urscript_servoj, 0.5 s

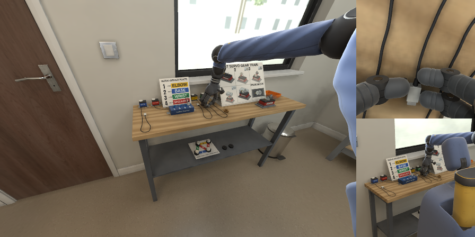R joints 123 29 -128 79 -66 32 18, 931 -255 4, 8 11 -99, -52 85 5, 10, tips 0 -19 159, 15 11 160, -15 16 160. Torso joints 340. Base. Head -2 32. Camera 145 -8 397, 84 -3 -54, -4 -100 0
servoj([2.1485, 0.5109, -2.2345, 1.3854, -1.1561, 0.5628, 0.3162])
rq_move(239)
set_thumb([0.000, -0.019, 0.159])
set_index([0.015, 0.011, 0.160])
set_middle([-0.015, 0.016, 0.160])
set_torso([0.340])
set_base([0.000, 0.000, 0.0000])
set_head([-0.0364, 0.5602])

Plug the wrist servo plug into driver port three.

rq_move(245)
set_thumb([0.000, -0.018, 0.158])
set_index([0.015, 0.006, 0.159])
set_middle([-0.015, 0.015, 0.159])
set_base([0.000, 0.000, 0.0003])
set_head([-0.0374, 0.5611])
